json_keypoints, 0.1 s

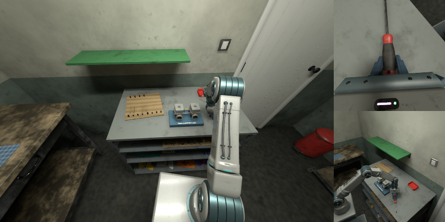R 617 -130 15, -17 -38 -91, -91 40 0, 33. Camera 3 161 672, 69 9 -72, 13 -99 0
{"arm": {"points": [637.5, -84.3, 124.0, 641.2, -141.0, 15.1, 593.1, -119.8, 15.1]}}

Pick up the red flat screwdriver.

{"arm": {"points": [635.9, -86.6, 142.9, 635.4, -140.2, 33.5, 596.4, -123.0, 33.5]}}
